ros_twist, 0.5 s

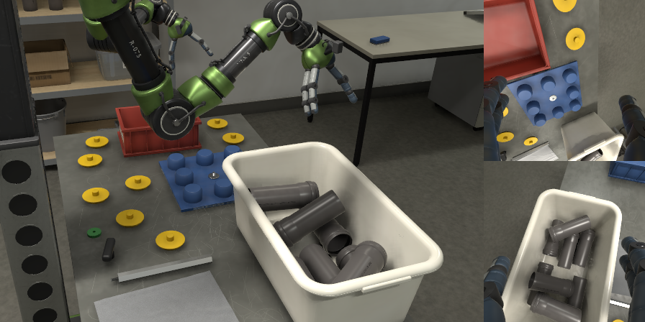R 602 -273 517, 14 -56 -82, -95 -32 5, 126, tips 0 -75 146, 12 74 147, -12 74 147. L 497 564 344, 28 -27 -92, 90 -27 35, 126, tips 0 75 145, 12 -74 147, -12 -74 147. Base. Camera -37 -1298 1038, 32 80 -50, 93 -35 4

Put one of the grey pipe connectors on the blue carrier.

right_twist: {linear: {x: 0.001, y: -0.001, z: -0.091}, angular: {x: 0.00, y: 0.00, z: 0.00}}
right_gripper: {position: 0.126}
right_thumb: {thumb_x: 0.000, thumb_y: 0.000, thumb_z: 0.000}
right_index: {index_x: 0.000, index_y: 0.000, index_z: 0.000}
right_middle: {middle_x: 0.000, middle_y: 0.000, middle_z: 0.000}
left_twist: {linear: {x: 0.001, y: -0.001, z: -0.093}, angular: {x: 0.00, y: 0.00, z: 0.00}}
left_gripper: {position: 0.126}
left_thumb: {thumb_x: 0.000, thumb_y: 0.000, thumb_z: 0.000}
left_index: {index_x: 0.000, index_y: 0.000, index_z: 0.000}
left_middle: {middle_x: 0.000, middle_y: 0.000, middle_z: 0.000}
cmd_vel: {linear: {x: 0.000, y: 0.000}, angular: {z: 0.000}}
